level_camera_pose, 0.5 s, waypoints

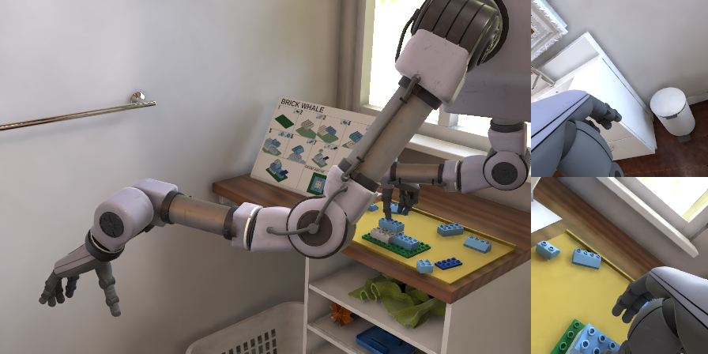R 361 678 1624, 0 100 1, 77 -1 64, 41, tips 15 18 124, 23 75 125, 5 75 125, -11 40 65, -27 38 59. L -311 605 1018, 0 100 0, 89 0 -46, 96, tips 15 12 123, 26 -105 124, 5 -106 125, -16 -106 122, -40 -102 103. Base. Camera 758, 0 34 94, 100 -1 0
R590669656500600501577499564041t500500500i500500500m500500500r500500500l500500500 L422651505500600500589500454096t500500500i500500500m500500500r500500500l500500500 B500500500

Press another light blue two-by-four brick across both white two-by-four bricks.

R594673658500600500577500564041i500501500
